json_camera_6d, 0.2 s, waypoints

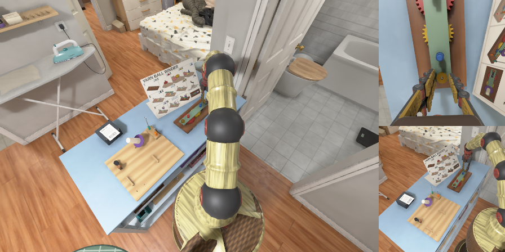R 116 -192 1193, 0 56 83, -71 -58 40, 32. Base. Camera 967, 0 -56 -83
{"arm": {"position": [0.116, -0.192, 1.193], "rotation": [-0.707, 0.584, -0.399, -0.707, -0.585, 0.397], "gripper": 0.032}, "base": [0.000, 0.000, 0.000]}

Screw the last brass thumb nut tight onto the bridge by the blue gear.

{"arm": {"position": [0.115, -0.191, 1.193], "rotation": [-0.317, 0.787, -0.529, -0.948, -0.264, 0.176], "gripper": 0.022}, "base": [0.000, 0.000, 0.000]}
